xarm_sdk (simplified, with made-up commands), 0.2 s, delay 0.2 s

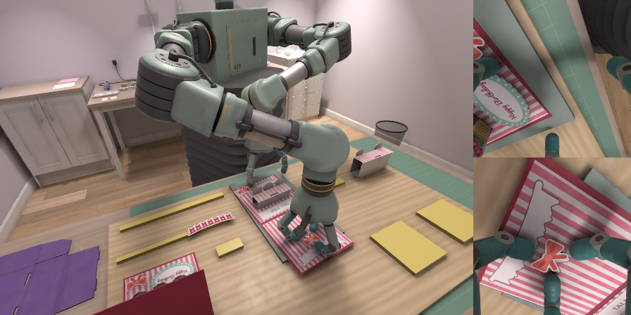R 537 -310 16, 0 0 -100, -94 34 0, 38, tips 0 -27 133, 23 14 133, -23 14 133. L 306 -179 33, -1 4 -100, -94 35 2, 119, tips 0 68 147, 58 -33 147, -59 -34 147. Base. Camera 667 -661 459, -59 61 -53, 74 67 -6
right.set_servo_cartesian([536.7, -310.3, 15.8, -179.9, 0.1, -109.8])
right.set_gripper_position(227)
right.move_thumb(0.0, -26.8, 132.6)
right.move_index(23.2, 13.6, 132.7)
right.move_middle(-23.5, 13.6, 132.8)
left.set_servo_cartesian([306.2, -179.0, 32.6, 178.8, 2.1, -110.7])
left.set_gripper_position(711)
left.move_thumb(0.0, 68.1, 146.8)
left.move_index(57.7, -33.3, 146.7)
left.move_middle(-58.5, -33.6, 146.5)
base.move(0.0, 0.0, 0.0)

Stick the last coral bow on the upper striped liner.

right.set_servo_cartesian([536.8, -310.4, 15.4, -179.9, 0.1, -109.8])
right.set_gripper_position(132)
right.move_thumb(0.0, -20.8, 132.6)
right.move_index(15.4, 9.4, 132.7)
right.move_middle(-15.0, 8.6, 132.8)
left.set_servo_cartesian([305.6, -177.4, 28.1, 177.9, 3.5, -110.8])
left.set_gripper_position(712)
left.move_thumb(0.0, 68.2, 146.8)
left.move_index(57.8, -33.3, 147.7)
left.move_middle(-59.0, -33.9, 146.8)
base.move(0.0, -0.1, 0.0)
